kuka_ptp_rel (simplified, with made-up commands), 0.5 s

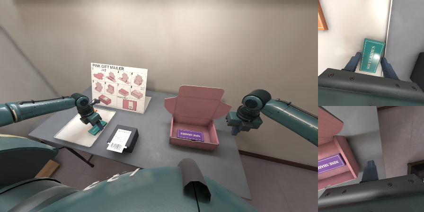R joints 63 49 -70 99 68 -96 46, 470 -269 112, 1 -10 -99, 1 -99 10, 0. L joints 58 77 -84 90 83 -64 1, 390 478 23, 0 -1 -100, -23 -97 1, 60. Torso joints 383. Base. Head 14 44. Camera 109 19 564, 70 17 -69, 24 -97 0

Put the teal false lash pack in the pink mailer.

R: GRIP(0.2)
L: PTP_REL {A1 0.06, A2 -0.03, A3 -0.04, A4 0.31, A5 -0.53, A6 -0.15, A7 0.57}
L: GRIP(40.8)
